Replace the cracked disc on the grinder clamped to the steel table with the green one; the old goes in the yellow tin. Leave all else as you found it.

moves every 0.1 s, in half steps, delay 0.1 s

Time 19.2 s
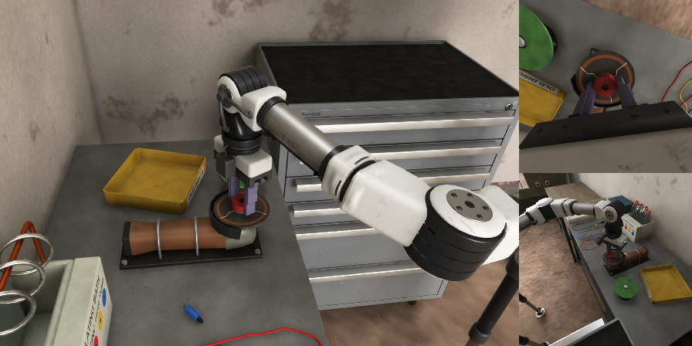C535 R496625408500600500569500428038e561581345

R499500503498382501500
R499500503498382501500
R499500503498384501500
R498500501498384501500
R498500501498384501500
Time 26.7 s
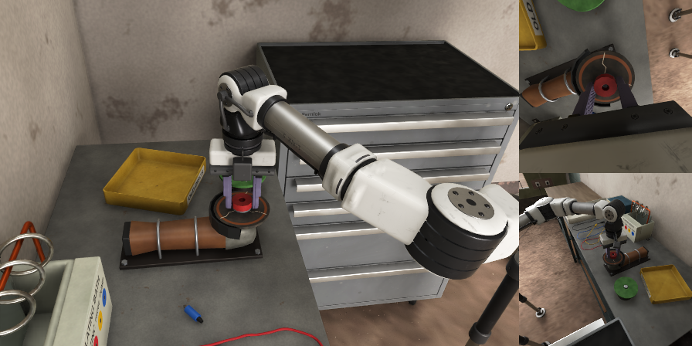C535 R497625408500600500599500513038e561580345

R498500501498384501500
R496500502498384501500
R496500502499382503500
R496500502499382503500
R496500502499384503500
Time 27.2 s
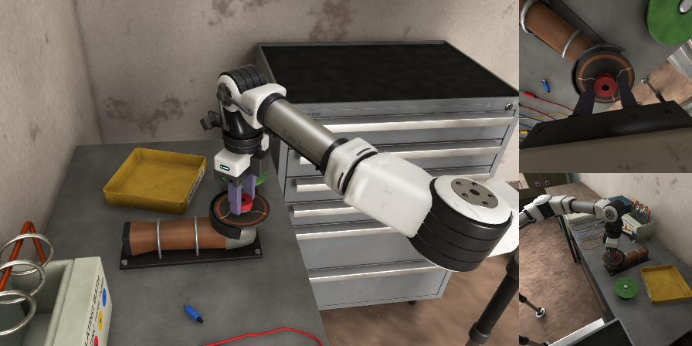C535 R497625408501600500538500592038e561577345

R496500502497384504500
R496500500496384502500
R497500499496384502500e498490505
R497500499496384502500
R497500499496384500500
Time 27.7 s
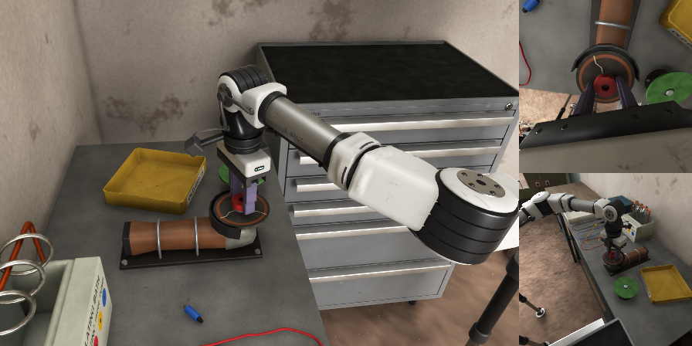C535 R497625408500600501440499580038e562574345

R497500499496382500500
R497500499496382500500
R497500499497384499500
R497500499497390499510
R499500498497420499508
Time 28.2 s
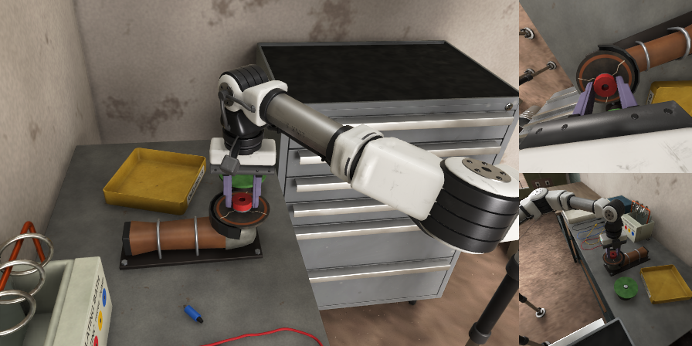C535 R497625408500600500401500488038e563570346

R499500498499456498500
R499500498500488500500
R500500500500512500500
R501500502500554500500
R500500500499592498500
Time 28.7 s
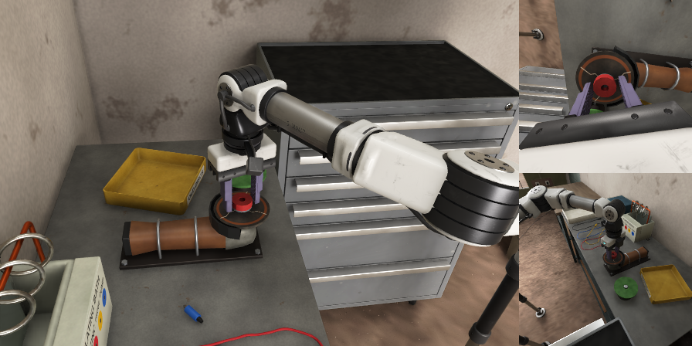C535 R496625408500600500411500455046e563568346

R500500500499612498500
R500500500500616500500e493522499
R500500500502618499500
R500502500502616499500
R500500500500616500500
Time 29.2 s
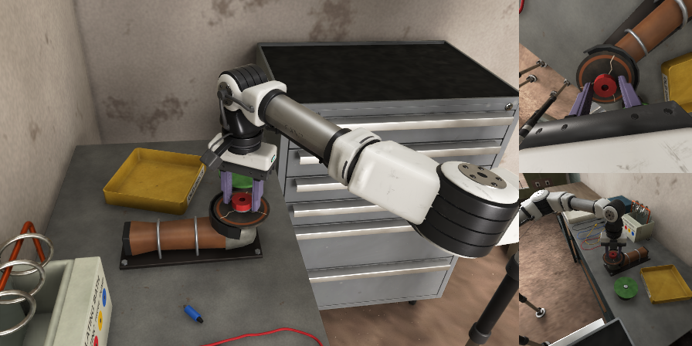C535 R496625408500600500411500545046e562573346

R500500500500616500500
R500500500500616500500
R500500500502616499500
R500500500501618497500
R500500500499618498500
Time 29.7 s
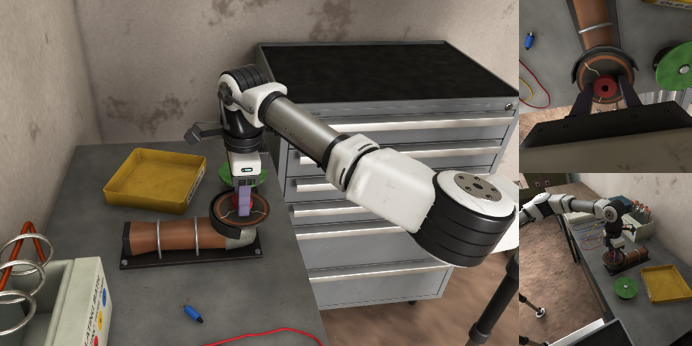C535 R496625408500600500494500600046e561576345

R501500502500616500500
R500500500502616499500
R499500498502616499500
R500500500500616500500
R500500500500616500500
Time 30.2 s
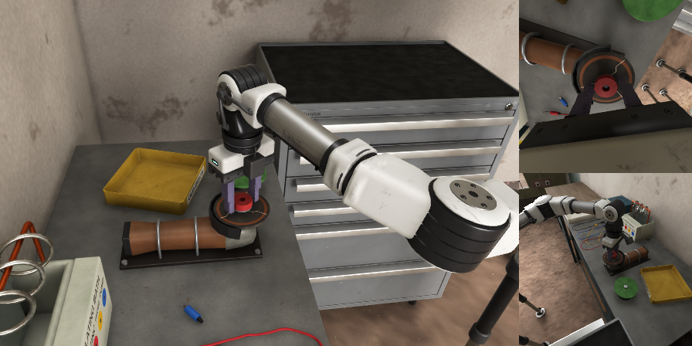C535 R496625408500600500584500555046e561578346

R500500500501616497500
R500500500501616497500
R500500500500616500500
R500500500500616500500e499516498
R500500500502616499500
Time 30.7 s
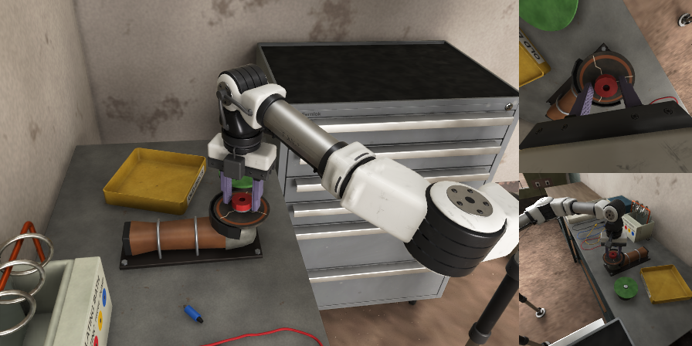C535 R496625408500600500590500456046e561580346

R500502500501618497500
R500500500500618500500
R500500500500616500500
R500500500500616500500
R500500500499616498500
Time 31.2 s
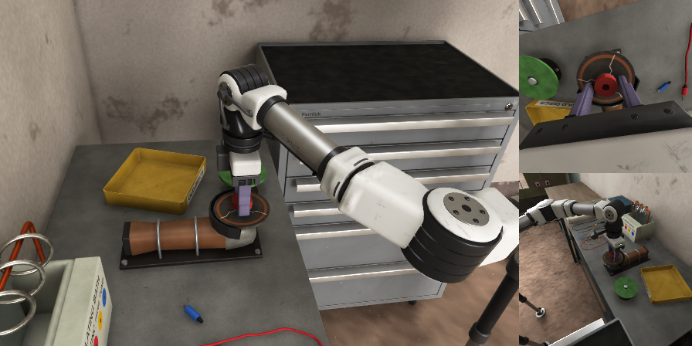C535 R496625408500600500506500400046e560582346

R500500500499610498488
R500500500502574499500
R500500500502534499500
R500500500500510500500
R500500500500502500493
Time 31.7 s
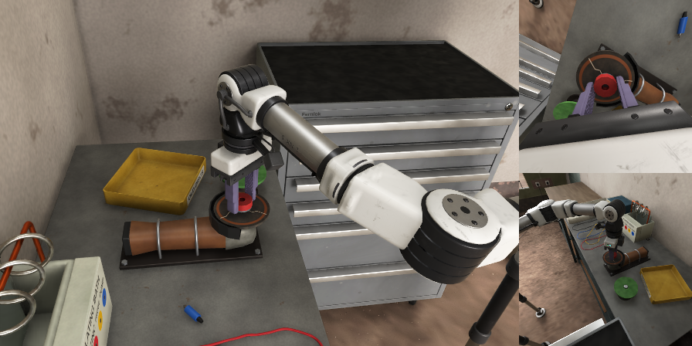C535 R496625408500600500436500423039e560583346

R500500500500500500493
R500500500500500500504
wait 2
R500500500500452500500
R500500500500406500500
R500500500500386500500
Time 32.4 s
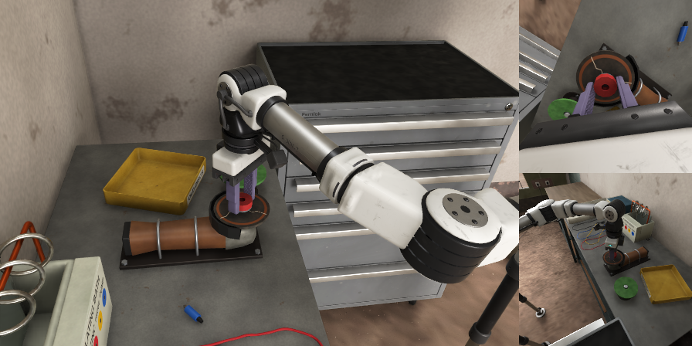C535 R496625408500600500445500417039e560583346

R500500500498384501500e502498499
R500500500498384501500
R500500500498384501500
R500500500498384501500
R500500500498384501500
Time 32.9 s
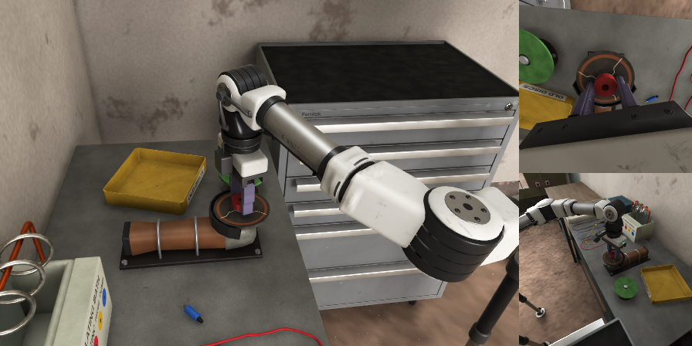C535 R496625408500600501553500415039e560582345

R501500502498384501500
R499500503498382501500e499496503
R499500503498382501500
R499500503497384499500
R498500501497384499500
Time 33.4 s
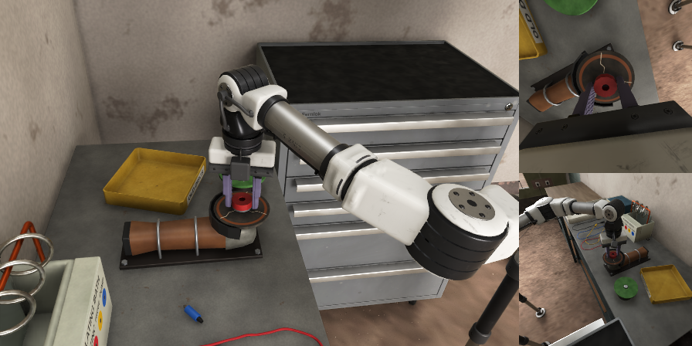C535 R497625408500600501600500503039e561580345

R498500501498384501500
R498500501498384501500
R496500502498384501500
R496500502498384501500
R496500502498382501500e501494502
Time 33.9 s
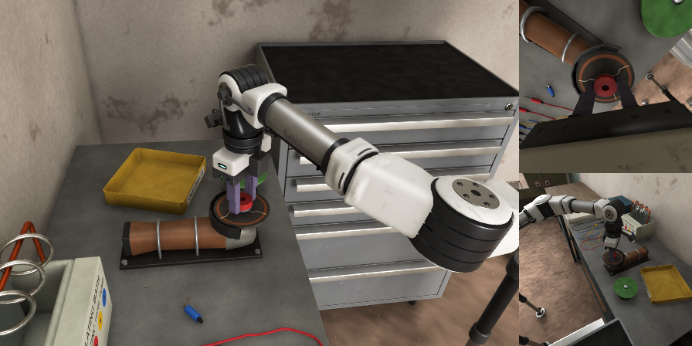C535 R497625408500600500548500588039e561577345

R496500502498382501500
R496500502498384501500
R496500500496384502500
R497500499496384502500
R497500499496384502500
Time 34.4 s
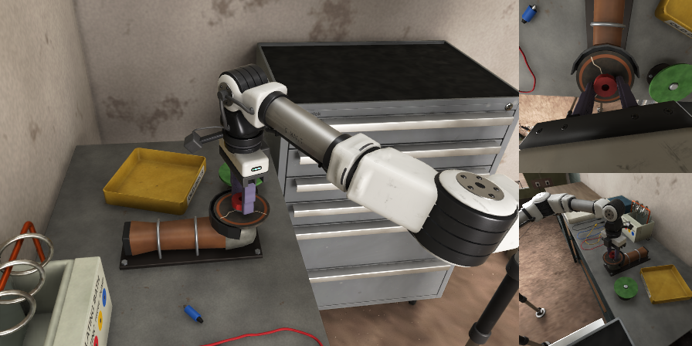C535 R497624408500600501448499586039e562575345

R497500499496384500500
R497500499497382499500
R497500499497382499500e499488507
R497500499497384499500
R499500498497390499510
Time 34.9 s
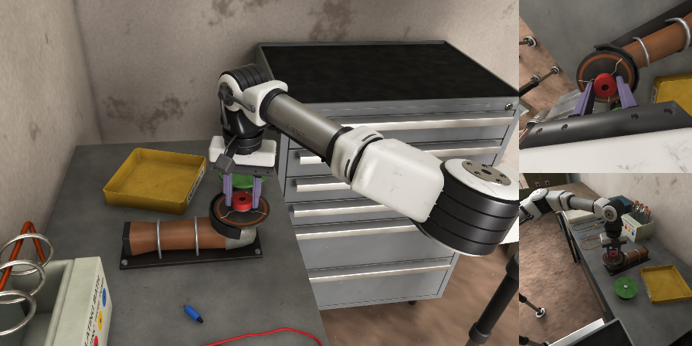C535 R497624408499600501400500498039e563571345

R499500498497420499507
R499500498497456499500
R499500498497488499500
R500500500499512498500
R501500502499554498500
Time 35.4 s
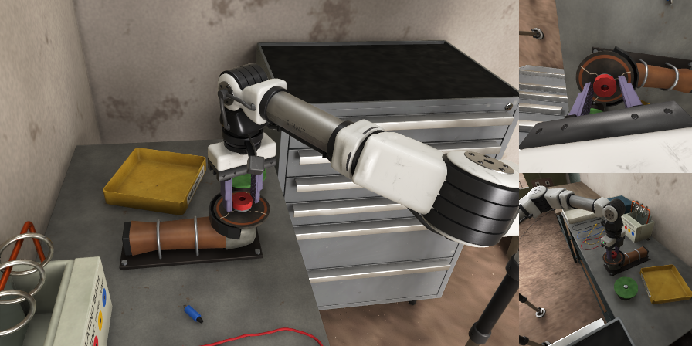C535 R496624408500600500412500453046e563568346

R500500500500592500500
R500500500500612500500
R500500500502616499500
R500500500501618497500
R500500500499616498500
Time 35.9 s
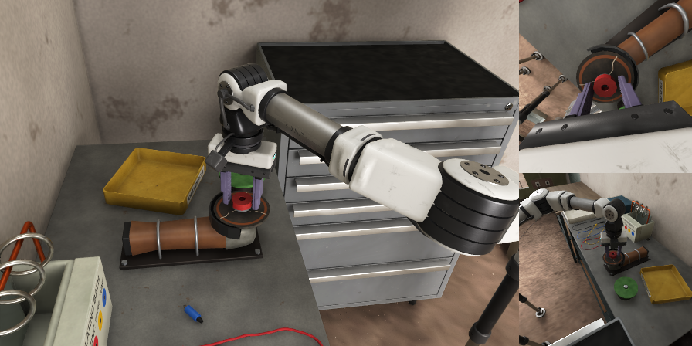C535 R496624408500600500406500535046e562571346

R500500500500616500500
R500500500502616499500e496520497
R500500500502616499500
R500500500500616500500
R500500500500616500500
